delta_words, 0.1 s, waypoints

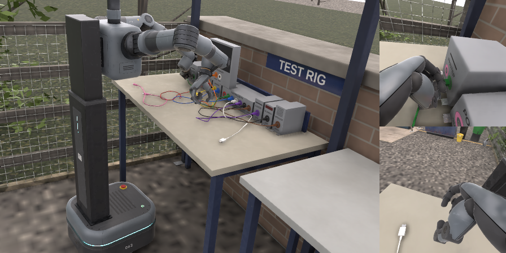R 105 575 1551, 33 88 -34, -88 16 -45, 18, tips 17 23 108, 26 71 109, 6 44 75, -13 40 67. L 65 685 2332, 59 71 38, 61 -8 -79, 0, tips 11 -53 98, 23 -37 101, 6 -45 63, -14 -43 57. Base. Camera 1568, 3 41 91, 100 -7 0

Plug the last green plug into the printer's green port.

R right 1 down 1 away 1 tipaway 0 open 1t500500500i500500500m500500500r500500500 L right 16 away 12 cw 1 tipright 1t508498502i501502497m500501500r500501501 B500500500
